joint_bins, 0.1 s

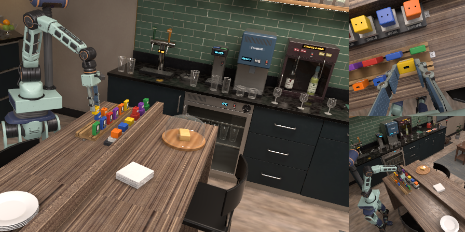R joints 6 19 37 101 -12 55 -5, 488 216 161, 14 11 -98, 63 -78 1, 39. Torso joints 451. Base. Camera 2030 -442 842, -73 57 -39, 57 81 12

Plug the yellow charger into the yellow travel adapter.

122 136 134 116 120 135 140 0 128 128 128 128
